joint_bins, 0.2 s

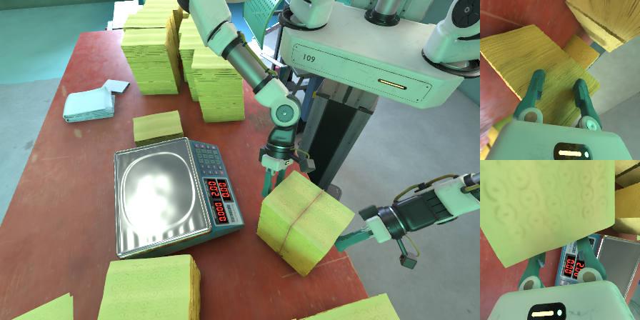R joints 44 86 55 124 36 -49 26, 428 -53 180, 46 19 -87, 88 -23 42, 45. L joints 42 74 25 112 112 35 -88, 467 137 170, 59 -59 -55, 58 -16 80, 45. Torso joints 869. Camera 743 24 708, -52 -29 -80, -51 86 2

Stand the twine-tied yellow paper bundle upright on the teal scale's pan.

130 120 134 134 137 127 126 159 130 117 131 136 129 126 131 159 128
